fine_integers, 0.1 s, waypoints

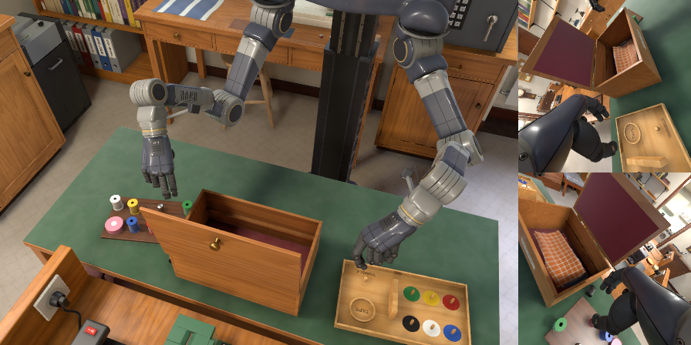R 618 -268 197, 0 0 -100, 84 54 0, 46, tips 15 16 124, 24 77 126, 6 78 126, -10 41 66, -21 39 59. L 617 269 175, 22 15 -96, -51 86 2, 46, tips 15 -16 125, 23 -77 126, 6 -77 126, -10 -40 66, -21 -39 59. Base. Camera 1179 239 1040, -61 -28 -75, -40 92 -2
61761,-26794,19738,-15069,-27546,30,4610,1479,1627,12429,2356,7717,12555,639,7756,12555,-992,4066,6622,-2096,3945,5934,61721,26888,17482,-7557,27823,1289,4614,1514,-1627,12462,2344,-7745,12571,596,-7737,12563,-1017,-4035,6613,-2133,-3901,5920,0,0,0

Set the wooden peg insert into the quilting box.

61681,-29349,19752,-14743,-27714,47,4586,1500,1630,12487,2352,7761,12550,636,7763,12551,-994,4065,6628,-2069,3949,5942,61626,31081,15120,-4677,27806,1240,4628,1525,-1586,12487,2341,-7751,12569,593,-7743,12559,-1030,-4034,6533,-2102,-3903,5918,0,14,1
